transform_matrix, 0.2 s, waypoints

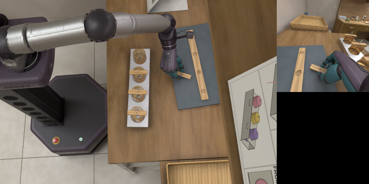R 668 -33 822, 43 -19 -88, -40 -91 0, 6, tips 16 31 124, 15 61 125, 6 44 69, -10 40 61, -21 39 55. Base. Camera 557 -516 2010, -6 33 -94, 100 -5 -8
matrix: 0.808 -0.405 0.429 0.668 -0.358 -0.915 -0.189 -0.033 0.469 -0.001 -0.883 0.822; gripper: 0.006; thumb: 0.016 0.031 0.124; index: 0.015 0.061 0.125; middle: 0.006 0.044 0.069; ring: -0.010 0.040 0.061; little: -0.021 0.039 0.055
base: 0.000 0.000 0.000

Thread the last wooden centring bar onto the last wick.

matrix: 0.808 -0.404 0.428 0.667 -0.357 -0.915 -0.190 -0.032 0.468 0.000 -0.884 0.825; gripper: 0.000; thumb: 0.015 0.036 0.123; index: 0.016 0.057 0.124; middle: 0.006 0.044 0.067; ring: -0.010 0.041 0.060; little: -0.021 0.040 0.055
